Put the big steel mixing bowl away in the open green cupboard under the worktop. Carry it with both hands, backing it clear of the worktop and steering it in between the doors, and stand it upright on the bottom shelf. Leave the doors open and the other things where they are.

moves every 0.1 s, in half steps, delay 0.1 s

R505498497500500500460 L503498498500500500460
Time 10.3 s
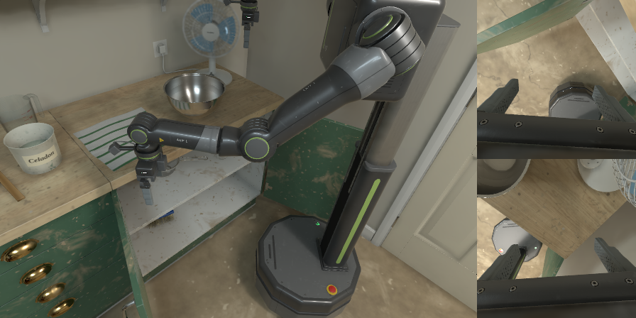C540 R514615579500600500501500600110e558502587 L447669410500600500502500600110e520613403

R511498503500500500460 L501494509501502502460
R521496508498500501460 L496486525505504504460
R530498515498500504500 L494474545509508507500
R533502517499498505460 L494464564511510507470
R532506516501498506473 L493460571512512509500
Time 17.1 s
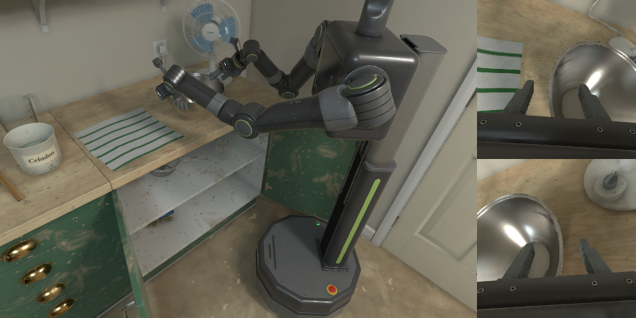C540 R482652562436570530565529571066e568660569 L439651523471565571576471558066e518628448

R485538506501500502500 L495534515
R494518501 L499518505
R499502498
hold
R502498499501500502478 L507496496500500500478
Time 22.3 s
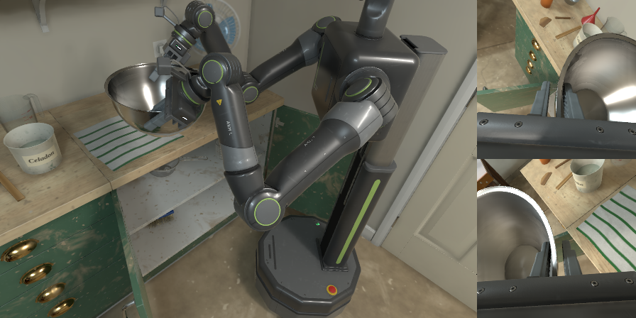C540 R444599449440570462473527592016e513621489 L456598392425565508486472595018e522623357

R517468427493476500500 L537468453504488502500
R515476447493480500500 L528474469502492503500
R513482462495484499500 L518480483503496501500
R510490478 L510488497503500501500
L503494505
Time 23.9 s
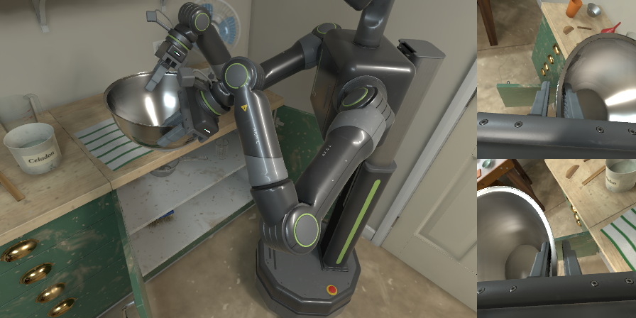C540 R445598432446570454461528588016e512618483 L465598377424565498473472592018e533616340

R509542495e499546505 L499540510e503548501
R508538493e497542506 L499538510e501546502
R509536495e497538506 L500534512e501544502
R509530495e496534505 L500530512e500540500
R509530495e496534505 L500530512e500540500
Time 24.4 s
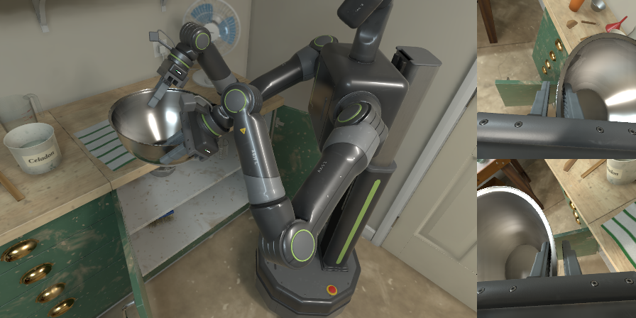C540 R445611432446570454461528588016e513630483 L465610377424565498473472592018e534628340

R510532494e496534505 L501530509e500540500
R508534493e496538505 L499534510e500542500
R508534493e496536505 L499532510e500542500
R509534495e497538506 L499534510e501542502
R509534495e497540506 L500534512e500544500
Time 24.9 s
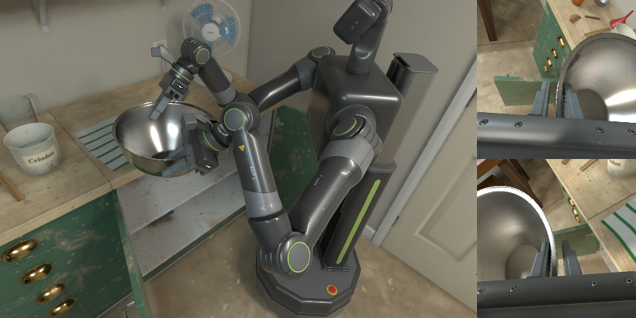C540 R445621432446570454461528588016e512640483 L465620377424565498473472592018e534638340

R509534495e496538505 L499534510e500544500
R508534493e496538505 L499532510e500542500
R508534493e496538505 L499532510e500542500
R509534495e497538506 L500534512e500542500
R509534495e497538506 L500534512e503542501
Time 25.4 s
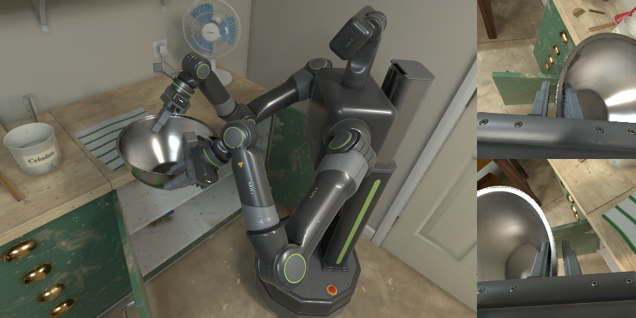C540 R446631432446570454461528588016e512650483 L465630377424565498473472592018e534649340

R509534495e499538505 L499534510e502542499
R508532493e496536505 L499530510e500540500
R508532493e496536505 L499532510e500540500
R509534495e497538506 L499534510e502542499
R509536495e497540506 L499534510e502542499
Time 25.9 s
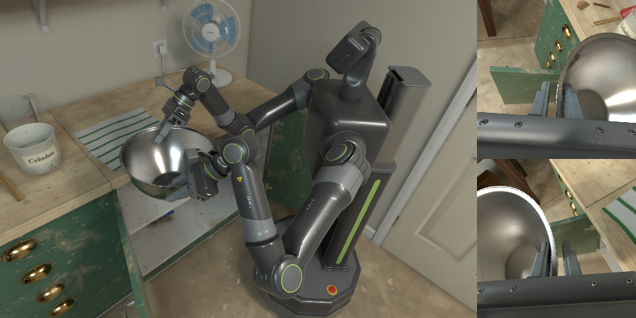C540 R446641432446570454461528588016e512661483 L465640377424565498473472592018e534659340

R508536493e497540506 L501534509e500542500
R508534493e496538505 L499534510e500544500
R509534495e496538505 L499534510e500542500
R509538495e499542505 L499536510e503544501
R508534493e497538506 L499532510e500542500
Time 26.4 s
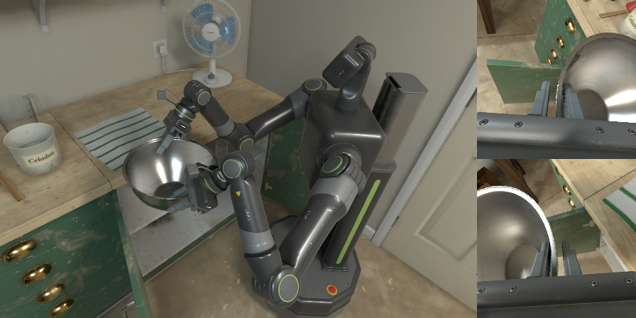C540 R446652432446570454461528588016e512671483 L465651377424565498473472592018e534670340

R508534493e497538506 L499534510e500542500
R509534495e496538505 L500534512e502542499
R509534495e497538506 L499532510e500542500
R508534493e497538506 L499534510e500542500
R508536493e497540506 L499536510e503544501
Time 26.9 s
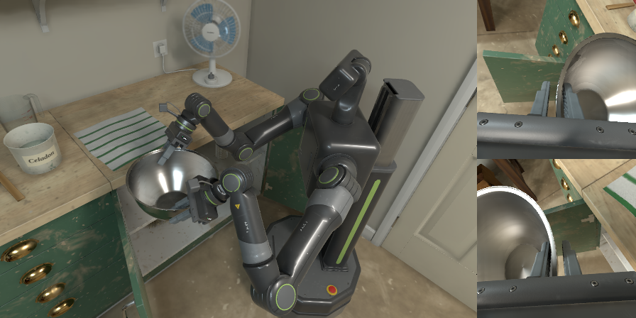C540 R446663432446570454461528588016e512682483 L465662377424565498473472592018e534680340

R508536493e497540506 L499536510e503544501
R508536493e497540506 L499534510e500542500
R508536493e497540506 L499536510e500544500
R509536495e497540506 L499536510e500544500
R508538493e497542506 L499536510e502544499
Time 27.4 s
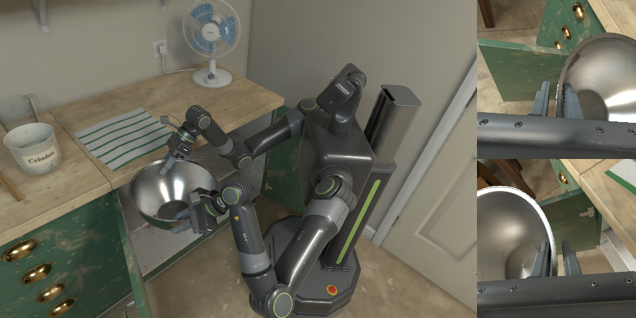C540 R446674432446570454461528588016e512693483 L465673377424565498473472592018e534691340

R508536493e497542506 L499536510e500544500
R508536493e497542506 L499536510e500544500
R508536493e497540506 L499536510e500544500
R508534493e495538508 L499532510e498542501
R508528493e492534507 L499526510e495538503
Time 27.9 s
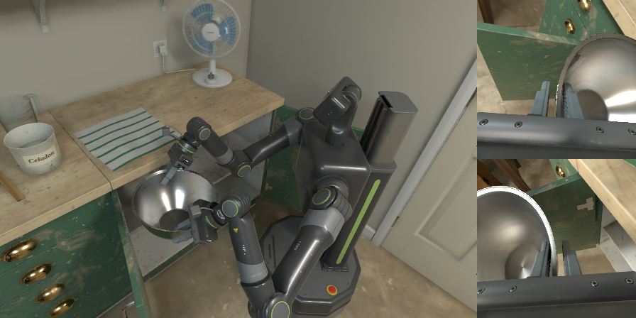C540 R446685432446570454461528588016e512704483 L465684377424565498473472592018e534703340

R509520495e494528506 L499520510e497532502
R509514495e497520506 L499514510e500522500
R508508493 L499506510e503516501
L499502510
hold
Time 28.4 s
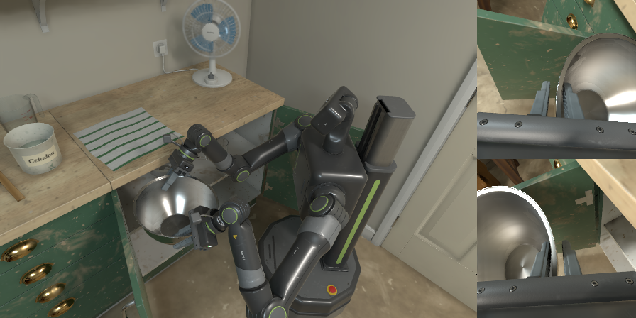C540 R446691432446570454461528588016e512710483 L465690377424565498473472592018e533709340

hold
hold
R508502493 L499500510
R508508493e499512505 L499508510e502514499
R508516493e497520506 L499516510e502524499
R508524493e496528505 L498522508e500530500
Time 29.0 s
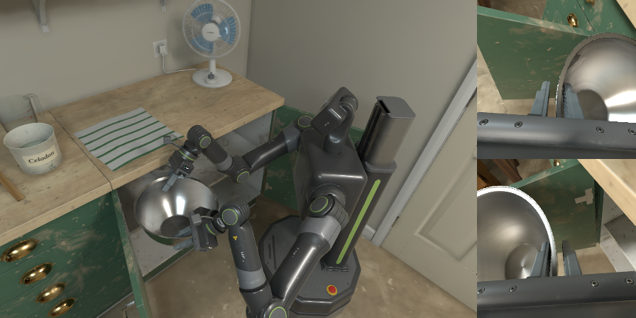C540 R446693432446570454461527588016e512712483 L465692377424565498473472592018e533710340

R508530493e497534506 L498528508e500536500
R508536493e499540505 L499536510e503544501
R508542493e500546504 L499542510e504548500
R508550493e502552503 L499548510e506552499
R508548493e500550504 L499546510e504552500
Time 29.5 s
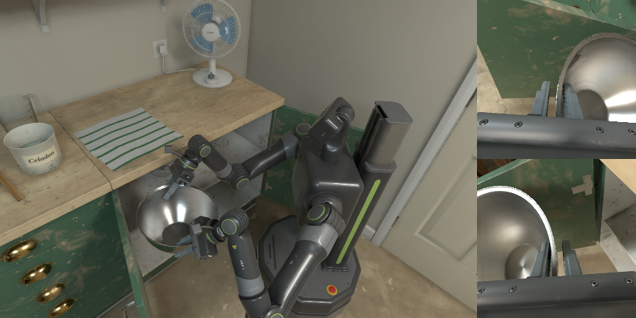C540 R446704432446570454461528588016e512721483 L465703377424565498473472592018e533720340

R506542494e499546505 L497542511e503548501
R506534494e499540505 L499534510e503542501
R508530493e496536505 L499530510e502538499
R508534493e498540504 L499532510e502540499
R508536493e499540505 L498534508e502542499
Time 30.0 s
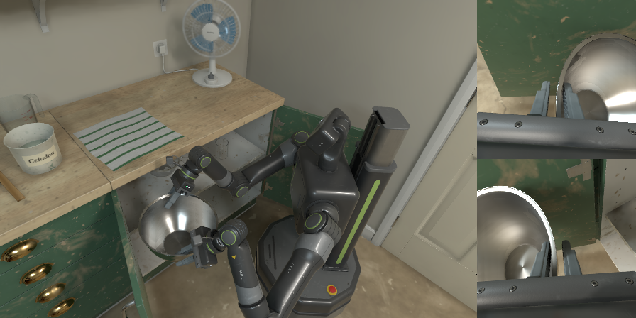C540 R446715432446570454461528588016e512733483 L465714377424565498473472592018e534732340

R508538493e499542505 L498536508e502544499
R508536493e496540505 L499536510e502544499
R506538494e497542506 L499538510e502546499
R506536494e497542506 L499536510e500544500
R506538494e499544505 L496538509e502544499
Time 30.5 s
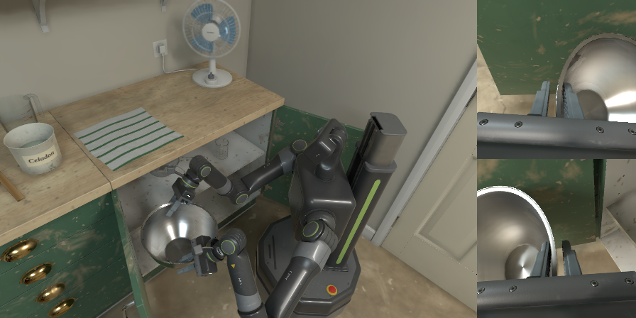C540 R446727432446570454461528588016e512744483 L465726377424565498473472592018e534743340

R508534493e499540505 L496532509e502540499
R508532493e499538505 L498532508e502540499
R508532493e497538506 L499532510e502540499
R508534493e497540506 L499534510e502542499
R507534491e497540506 L498534508e500542500
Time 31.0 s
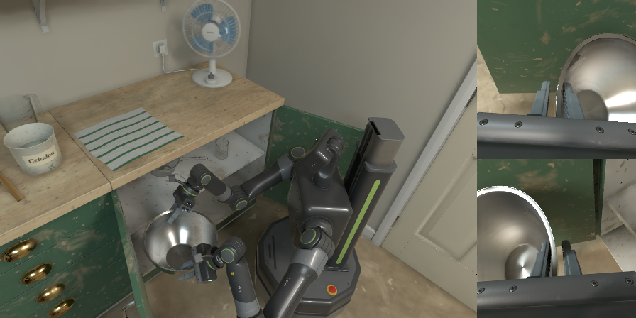C540 R446737432446570454461528588016e512755483 L465736377424565498473472592018e534754340

R507538491e497542506 L498536508e502544499
R508540493e499544505 L499538510e503546501
R506536494e499542505 L499536510e501544502
R506536494e499540505 L497534511e502542499
R508534493e499538505 L498532508e502540499
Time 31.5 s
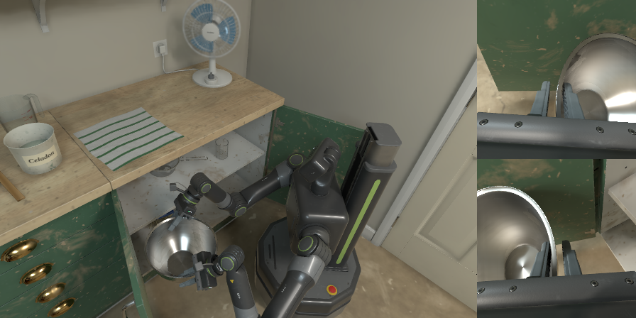C540 R446748432446570454461528588016e512766483 L465747377424565498473472592018e534765340

R508534493e498540504 L498534508e502542499
R507536491e496542505 L498536508e502544499
R505540492e499546505 L498540508e503546501
R506538494e499544505 L496538509e503546501
R506534494e499540505 L497534511e502542499
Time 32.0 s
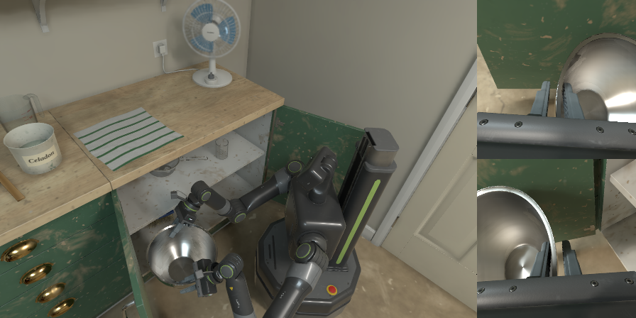C540 R446759432446570454461528588016e512777483 L465758377424565498473472592018e534776340

R508530493e497536506 L499530510e502538499
R507532491e499538505 L498532508e502540499
R507532491e496538505 L498530508e502538499
R507528491e494536506 L498526508e498536501
R506518494e492528507 L499518510e496530500
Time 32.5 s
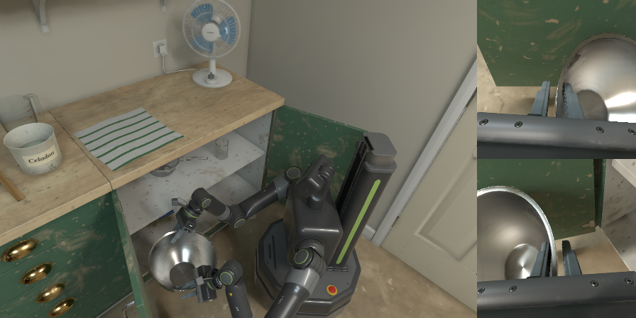C540 R446769432446570454461528588016e512787483 L465768377424565498473472592018e534786340

R506510494e494518506 L497510511e498520501
Le499510498
L498498508
hold
R507498491
hold
